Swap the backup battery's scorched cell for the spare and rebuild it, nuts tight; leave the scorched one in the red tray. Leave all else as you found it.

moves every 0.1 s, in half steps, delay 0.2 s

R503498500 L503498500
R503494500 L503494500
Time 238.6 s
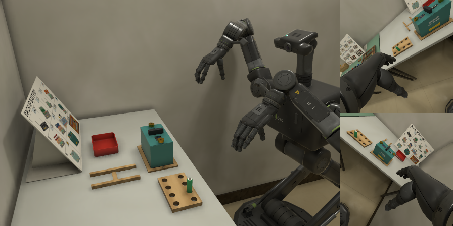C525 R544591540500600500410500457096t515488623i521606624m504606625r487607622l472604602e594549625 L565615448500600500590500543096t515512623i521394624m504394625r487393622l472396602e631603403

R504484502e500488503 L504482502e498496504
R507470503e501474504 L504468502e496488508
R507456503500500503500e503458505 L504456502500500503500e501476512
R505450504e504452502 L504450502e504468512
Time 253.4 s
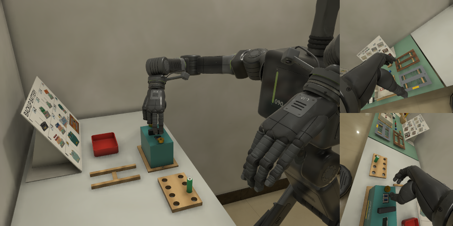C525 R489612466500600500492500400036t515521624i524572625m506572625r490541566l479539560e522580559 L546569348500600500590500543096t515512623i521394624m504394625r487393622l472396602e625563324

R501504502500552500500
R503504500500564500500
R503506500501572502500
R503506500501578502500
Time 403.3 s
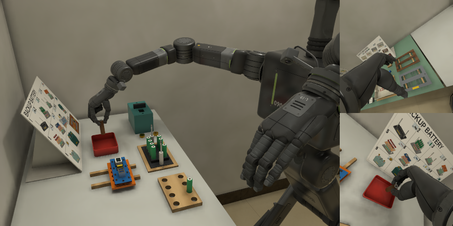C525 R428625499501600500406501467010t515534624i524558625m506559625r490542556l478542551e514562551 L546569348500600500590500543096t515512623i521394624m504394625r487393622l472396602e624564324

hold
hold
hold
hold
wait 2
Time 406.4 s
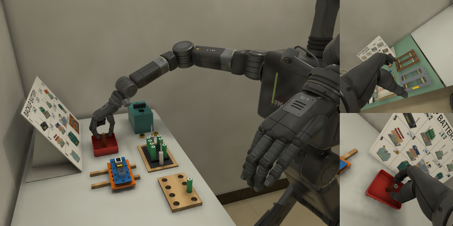C525 R428637499496600500406496467031t515524625i524570626m506570625r490540563l479540557e514565551 L546569348500600500590500543096t515512623i521394624m504394625r487393622l472396602e624564324

Rr500500502
R502486499
R502466499l500499501
R503438500
R503414500
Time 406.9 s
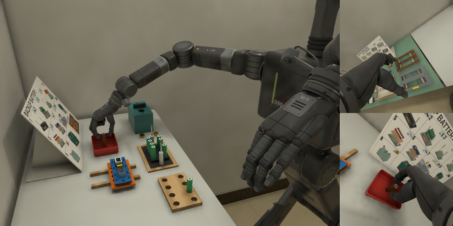C525 R428636499496600500406496467031t515524625i524570626m506570625r490540566l478540559e514565551 L546569348500600500590500543096t515512623i521394624m504394625r487393622l472396602e624564324

R513402491e510466510
R532406475
R556432454
R575466436500500497500
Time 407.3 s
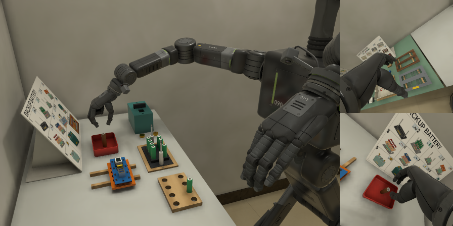C525 R430619498496600500406496467031t515524625i524570626m506570625r490540566l478539560e517559554 L546569348500600500590500543096t515512623i521394624m504394625r487393622l472396602e624564324

R586490428
R589498425
R589498425e494490492
R589498425e490488485
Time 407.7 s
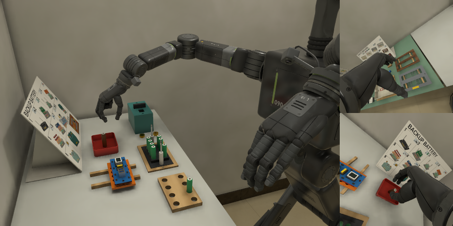C525 R445613485497600500405497468031t515524625i524570626m506570625r490540566l478539560e518557555 L546569348500600500590500543096t515512623i521394624m504394625r487393622l472396602e624564324

R591498424e483484473
R591500424500500497500
R590498423
R588498424
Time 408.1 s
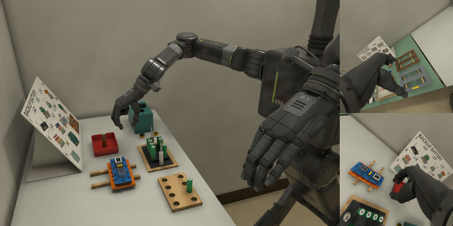C525 R463613470497600500405497468031t515524625i524570626m506570625r490540566l478539560e515555551 L546569348500600500590500543096t515512623i521394624m504394625r487393622l472396602e624564324

R589500425500498497500e470482440
R589498428
R589498425499500498500
R591498424499500498500
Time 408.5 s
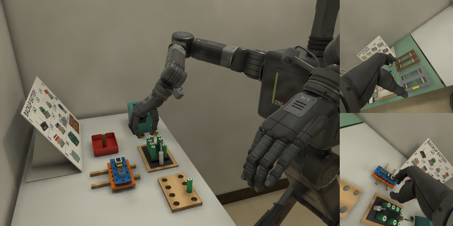C525 R481613454498600500406498467031t515524625i524570626m506570625r490540566l478539560e509552539 L546569348500600500590500543096t515512623i521394624m504394625r487393622l472396602e624564324

R589500425500500497500e473486402
R589498425e478482396
R583510430e485492391
R580532437499500498500e488508396
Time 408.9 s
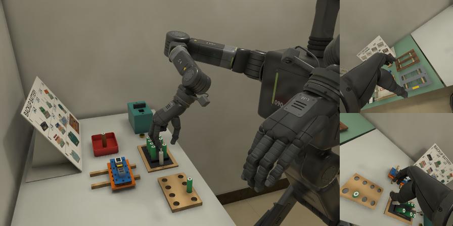C525 R500613439499600500405499467031t515524625i524570626m506570625r490540566l478539560e503549519 L546569348500600500590500543096t515512623i521394624m504394625r487393622l472396602e624564324

R560550453
R533564474
R513562491
R504548502
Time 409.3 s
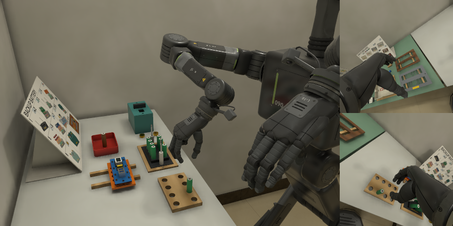C525 R514620426499600500405500468031t515524625i524570626m506570625r490540566l478539560e502553502 L546569348500600500590500543096t515512623i521394624m504394625r487393622l472396602e624564324

R501528504
R501512502
hold
R501498502
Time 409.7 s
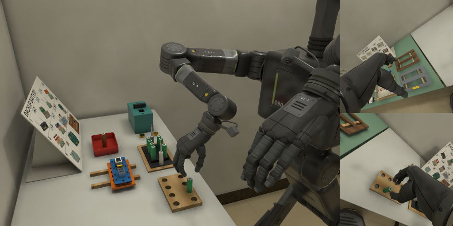C525 R515630426500600500405500468031t515524625i524570626m506570625r490540566l478539560e501558500 L546569348500600500590500543096t515512623i521394624m504394625r487393622l472396602e624564324

hold
R501498504
hold
hold
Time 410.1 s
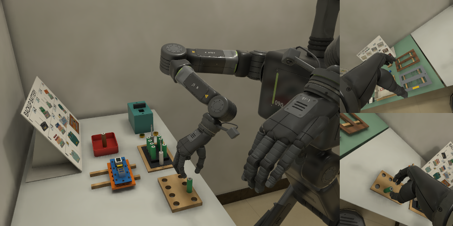C525 R515630426500600500405500468031t515524625i524570626m506570625r490540566l478539560e501558500 L546569348500600500590500543096t515512623i521394624m504394625r487393622l472396602e624564324

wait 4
R499498506
hold
hold
hold
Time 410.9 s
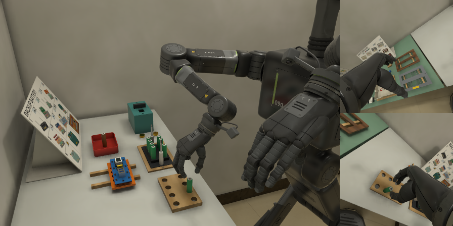C525 R515630426500600500405500468031t515524625i524570626m506570625r490540566l478539560e501558500 L546569348500600500590500543096t515512623i521394624m504394625r487393622l472396602e624564324

R500518503t500503500i500497500m500497500
R498538504t500505499i500497499m500498499l501500499e498516497
R501544504t500503500i500498500m500498500l501500500e498520494
R501534504t500501500
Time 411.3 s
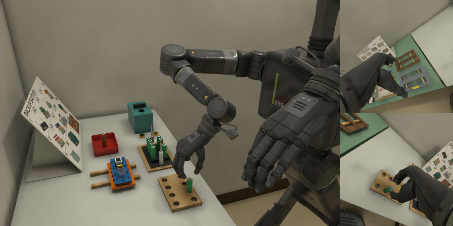C525 R514634426500600500405500468027t515526624i524567625m506568625r490540566l478539560e501560500 L546569348500600500590500543096t515512623i521394624m504394625r487393622l472396602e624564324

R501520504500500500500
hold
hold
R501498502
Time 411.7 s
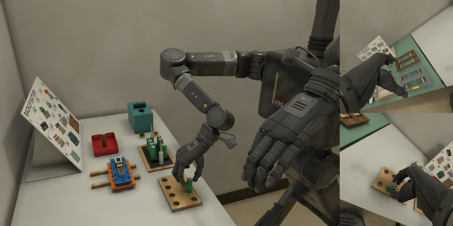C525 R514639426500600500405500467025t515527624i524567626m506567625r490540566l479539560e501563499 L546569348500600500590500543096t515512623i521394624m504394625r487393622l472396602e624564324

hold
hold
hold
R501496502
R503496500
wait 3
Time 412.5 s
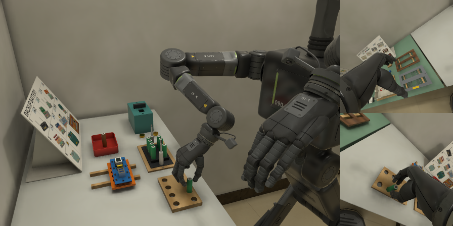C525 R514638426500600500405500467025t515527624i524567626m506567625r490540566l479539560e501563499 L546569348500600500590500543096t515512623i521394624m504394625r487393622l472396602e624564324

Rt500505500i500494500m500495500
hold
Rt500505500i500493500m500495500
Rt500504500i500493500m500495500
Rt500504500i500493500m500495500
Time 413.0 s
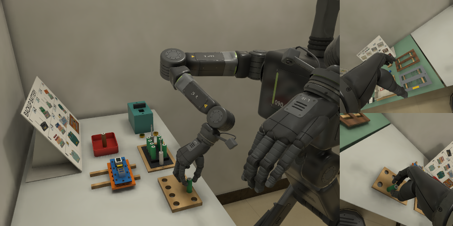C525 R515639426500600500405500467015t515532624i524561626m506563625r490540566l479539560e501563499 L546569348500600500590500543096t515512623i521394624m504394625r487393622l472396602e624564324

Rt500499500i500498500m500495500
Rt500505499i499497499m500499499
Rt501512497i499495498m500497498r500500498l500501498
Rt501516495i499494497m500496497r500500497l501500497
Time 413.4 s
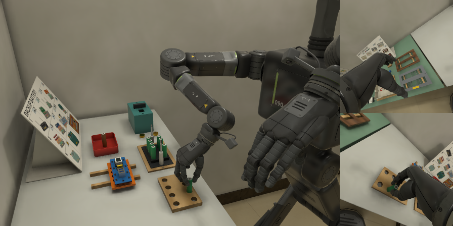C525 R515638426500600500405500467012t515531625i524557626m506559626r490540566l479539560e501563499 L546569348500600500590500543096t515512623i521394624m504394625r487393622l472396602e624564324

Rl501500497
R501490502t502514495i498492497m500493497r500500497l501500497
R501478502t502513496m500492497r500500497
R501466502r500500497l500500498
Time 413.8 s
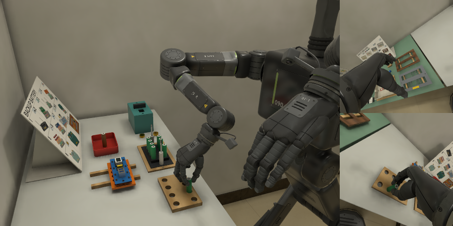C525 R515638426500600500405500467010t515534624i524557625m506560625r490540563l480539556e501563499 L546569348500600500590500543096t515512623i521394624m504394625r487393622l472396602e624564324

R501460504t502514496r500500497l500500498
R501450504l500500498
R500436503t502515495r500501497l500501498e502458513
R500422503i498491497m499492497l500501498e505450514
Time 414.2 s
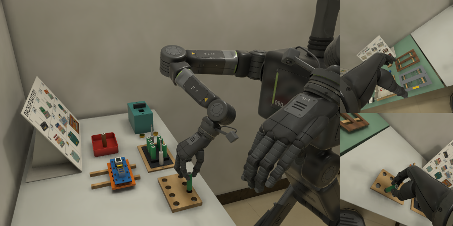C525 R515630426500600500405500467010t515534624i524557626m506560625r490540559l479539554e501559500 L546569348500600500590500543096t515512623i521394624m504394625r487393622l472396602e624564324

R501406504e507444520
R495406521t502515495r499501499l500501499e509446538
R482414544e511452565
R472438571e514470593
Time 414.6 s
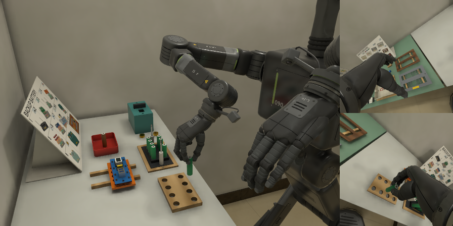C525 R514613427500600500405500467009t515534624i524556626m506559625r490541557l479540552e502548505 L546569348500600500590500543096t515512623i521394624m504394625r487393622l472396602e624564324

R463466590i498492497r500501499l500501499e516494613
R460488596e521510622
R458496600e531520622
R459500599e540526621
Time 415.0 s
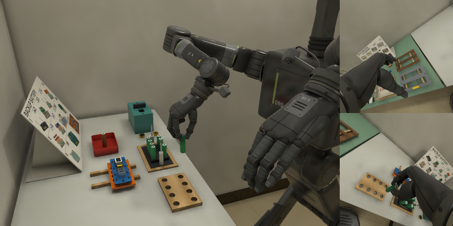C525 R507605443500600500405500467009t515534624i524556626m506559625r490542556l478542551e506545527 L546569348500600500590500543096t515512623i521394624m504394625r487393622l472396602e624564324

R461500601e551530618
R459498599e560530614
R459498599
R460506594
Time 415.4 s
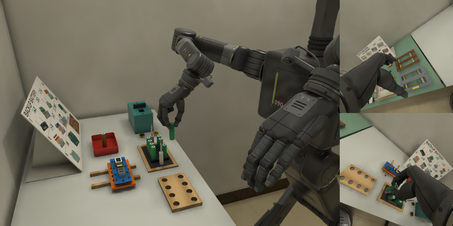C525 R498605464500600500406500467009t515534624i524556626m506559625r490542556l478542551e516551551 L546569348500600500590500543096t515512623i521394624m504394625r487393622l472396602e624564324

R465522583
R475538559
R488552528
R499554506
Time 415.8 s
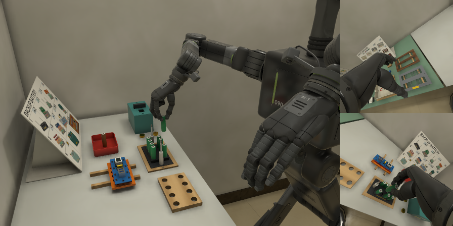C525 R491609480500600500406500467009t515534624i524556626m506559625r490542556l478542551e528559567 L546569348500600500590500543096t515512623i521394624m504394625r487393622l472396602e624564324

R500544497
R500526497
hold
hold
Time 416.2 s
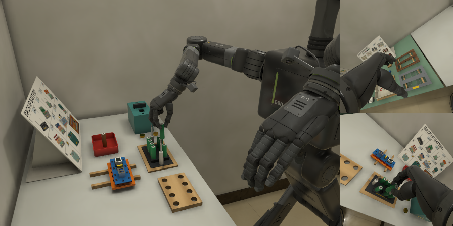C525 R490618481500600500406500467009t515534624i524556626m506559625r490542556l478542551e528562567 L546569348500600500590500543096t515512623i521394624m504394625r487393622l472396602e624564324

hold
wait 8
R502500499
hold
hold
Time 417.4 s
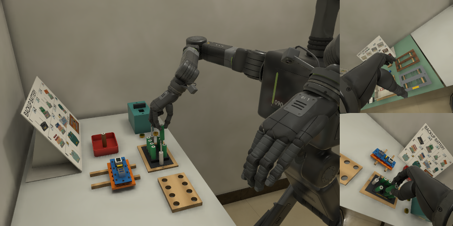C525 R491619481500600500405500467009t515534624i524556626m506559625r490542556l478542551e528562567 L546569348500600500590500543096t515512623i521394624m504394625r487393622l472396602e624564324

R500498500
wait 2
R503514498501500504500
R506532498500500507500
R506548498
R504552499500500503500e491508494
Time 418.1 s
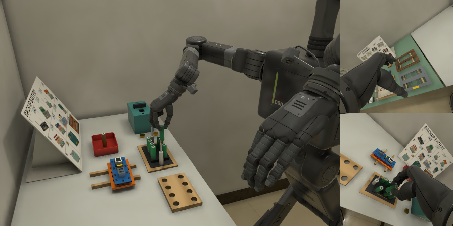C525 R491621481498600500406498467009t515534624i524556626m506559625r490542556l478542551e528563567 L546569348500600500590500543096t515512623i521394624m504394625r487393622l472396602e624564324

R500546500e491504491
R500534500
R500520500
hold
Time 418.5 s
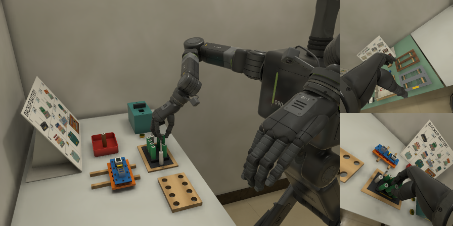C525 R491631481496600500406496467009t515534624i524556626m506559625r490542556l478542551e526564565 L546569348500600500590500543096t515512623i521394624m504394625r487393622l472396602e624564324

hold
R503498500
hold
R501500502
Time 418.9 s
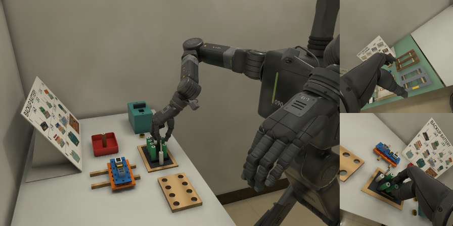C525 R491632480496600500406496467009t515534624i524556626m506559625r490542556l478542551e526564565 L546569348500600500590500543096t515512623i521394624m504394625r487393622l472396602e624564324

R501504502
R501506502
R500508500
R500508500
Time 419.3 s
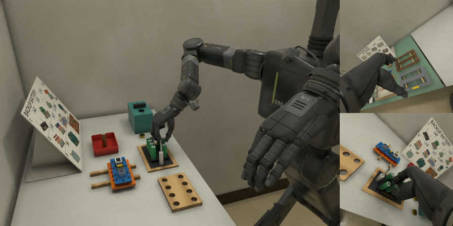C525 R491633481496600500406496467009t515534624i524556626m506559625r490542556l478542551e526565565 L546569348500600500590500543096t515512623i521394624m504394625r487393622l472396602e624564324

R502508499
R502510499
R500510500
R501506502
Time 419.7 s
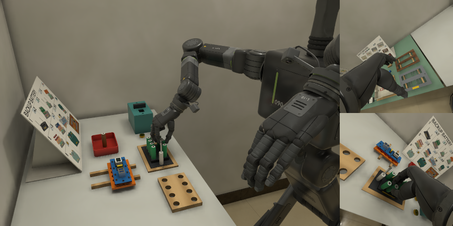C525 R491636481496600500406496467009t515534624i524556626m506559625r490542556l478542551e525565564 L546569348500600500590500543096t515512623i521394624m504394625r487393622l472396602e624564324

hold
hold
R500498500t501515495m500491496r500501500
hold
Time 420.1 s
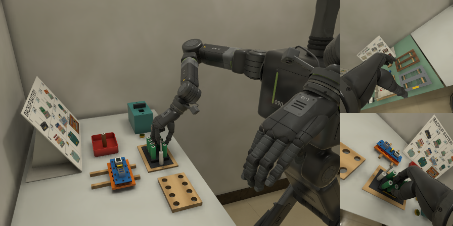C525 R491637481496600500406496467009t515534624i524556626m506559625r490542556l478542551e525566564 L546569348500600500590500543096t515512623i521394624m504394625r487393622l472396602e624564324

Rt501512496i499494498m500493497
Rt500504499i500498499m500498499
Rt500499500i500501500m500501500r500499500
Rt500499500i500502500m500501500
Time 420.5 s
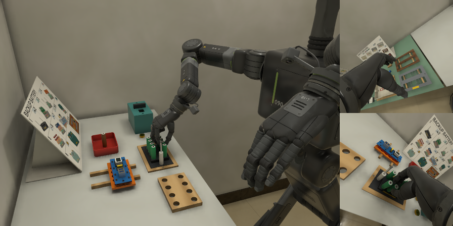C525 R491637481496600500406496467010t515533624i525556626m506560625r490543556l478542551e525566564 L546569348500600500590500543096t515512623i521394624m504394625r487393622l472396602e624564324

Rt500498500i499502500m500502500
Rt500498500i500502500m500502500
Rt500495500i500507500m500506500r500500501l500499501
Ri500508500r500499502l501497503
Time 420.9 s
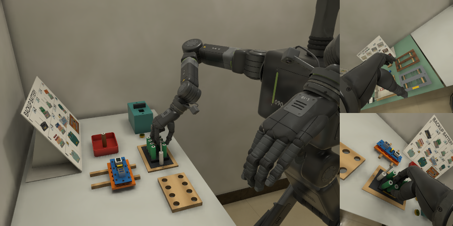C525 R491637481496600500406496467015t515531625i524559626m506562626r490542556l478542551e525566564 L546569348500600500590500543096t515512623i521394624m504394625r487393622l472396602e624564324

Rt500498500i499506500m500503500r500499506l500499504
Rr500499505l500499503
Rl500499506
Rr500500502
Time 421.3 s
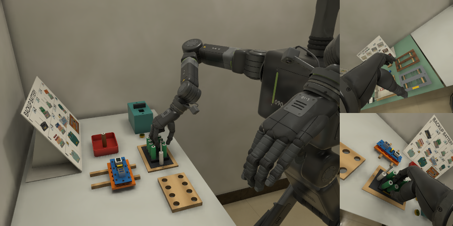C525 R491637481496600500406496467024t515527625i524567626m506567626r490541561l478540554e525566564 L546569348500600500590500543096t515512623i521394624m504394625r487393622l472396602e624564324

Rr500500502l501500504
Rr500500502
R500496500r500500502
R500480500i500499500r500500502
R500462500
